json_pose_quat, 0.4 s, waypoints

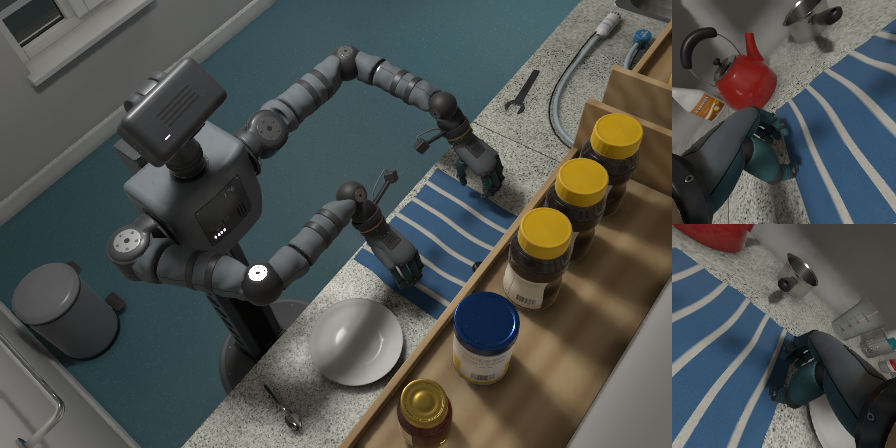R 425 187 980, 1 0 -100, 100 -4 1, 45, tips 15 17 124, 21 77 125, 4 77 125, -12 77 122, -28 79 109. L 435 460 979, 1 0 -100, -100 4 -1, 45, tips 15 -17 124, 21 -77 126, 4 -77 125, -13 -77 121, -28 -79 109. Camera 866 -317 2136, -45 36 -82, 76 64 -14
{"right": {"position": [0.425, 0.187, 0.980], "rotation": [0.002, 0.720, 0.694, 0.003], "gripper": 0.045, "thumb": [0.015, 0.017, 0.124], "index": [0.021, 0.077, 0.125], "middle": [0.004, 0.077, 0.125], "ring": [-0.012, 0.077, 0.122], "little": [-0.028, 0.079, 0.109]}, "left": {"position": [0.435, 0.460, 0.979], "rotation": [0.002, -0.693, 0.721, -0.003], "gripper": 0.045, "thumb": [0.015, -0.017, 0.124], "index": [0.021, -0.077, 0.126], "middle": [0.004, -0.077, 0.125], "ring": [-0.013, -0.077, 0.121], "little": [-0.028, -0.079, 0.109]}}

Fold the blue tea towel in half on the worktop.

{"right": {"position": [0.426, 0.191, 0.945], "rotation": [0.001, 0.720, 0.694, 0.002], "ring": [-0.012, 0.078, 0.122], "little": [-0.028, 0.080, 0.109]}, "left": {"position": [0.435, 0.460, 0.945], "index": [0.021, -0.077, 0.125], "ring": [-0.013, -0.077, 0.122], "little": [-0.028, -0.080, 0.109]}}
